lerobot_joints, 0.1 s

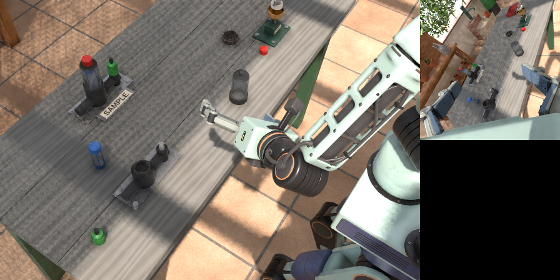R joints -52 9 11 136 -69 71 -10, 384 143 1129, 72 -48 -49, -68 -61 -40, 138. Torso joints 408. Base. Camera 100 674 1882, 31 -48 -82, -81 -59 4
{"j1.pos": -51.6, "j2.pos": 8.8, "j3.pos": 10.6, "j4.pos": 136.1, "j5.pos": -68.6, "j6.pos": 70.7, "j7.pos": -9.9, "grip.pos": 100, "t1.pos": 407.8, "forward.pos": 0.0, "left.pos": 0.0, "turn_left.pos": 0.0}

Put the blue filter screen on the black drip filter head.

{"j1.pos": -51.6, "j2.pos": 8.8, "j3.pos": 10.6, "j4.pos": 136.1, "j5.pos": -68.6, "j6.pos": 70.7, "j7.pos": -9.9, "grip.pos": 100, "t1.pos": 407.8, "forward.pos": 3.0, "left.pos": -15.2, "turn_left.pos": 1.8}
